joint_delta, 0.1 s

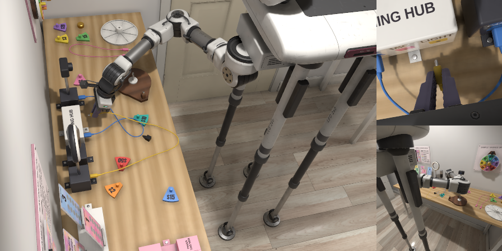R joints 74 83 -97 113 -113 71 -136, 748 -134 51, 35 -1 -94, -3 -100 0, 11. Torso joints 656. Camera 837 941 1408, -26 -55 -79, -95 28 11

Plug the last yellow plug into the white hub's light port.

R497500501491503498494489
